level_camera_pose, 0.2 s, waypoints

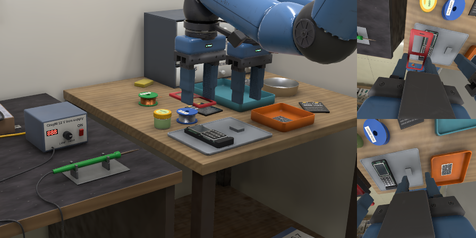R 158 361 1175, -1 100 0, 79 1 61, 44. L 46 331 1072, -1 100 -1, 79 1 61, 46. Base. Camera 439, 1 34 94, 100 -2 0
R540590544499600500579501561044 L512583518499600499579501561046 B500500500

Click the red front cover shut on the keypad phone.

R542590545500600500579500561044 L518587522499600500579501561035
